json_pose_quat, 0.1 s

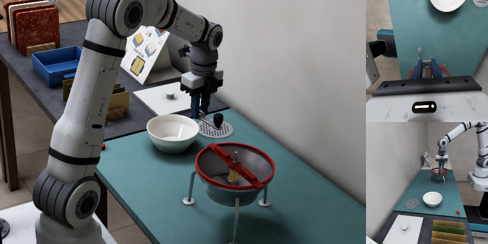R 516 185 1080, 0 1 -100, 99 16 0, 22. Camera -315 -996 1880, 48 72 -50, 85 -52 5
{"arm": {"position": [0.516, 0.185, 1.080], "rotation": [0.003, -0.650, -0.760, -0.002], "gripper": 0.022}}

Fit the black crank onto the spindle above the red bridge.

{"arm": {"position": [0.524, 0.129, 1.088], "rotation": [0.002, -0.673, -0.740, -0.002], "gripper": 0.000}}
